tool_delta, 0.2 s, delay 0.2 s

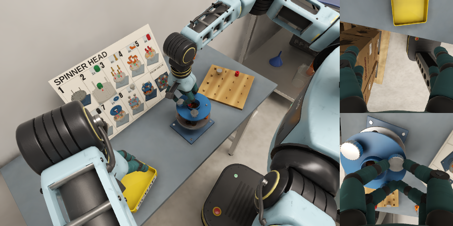R 17 578 462, 4 100 7, -89 0 46, 17, tips 19 -17 130, 19 16 130, -19 5 126, -19 -4 126. L -128 424 109, 0 100 0, 57 0 82, 112, tips 19 66 131, 19 -66 131, -19 -66 131, -19 66 131. Base. Camera 739, -4 82 56, 100 5 0

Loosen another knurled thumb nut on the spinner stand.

R511517499489500365485t500538474i500450452m500462463r500537463 L500500500500500500500 B500500500
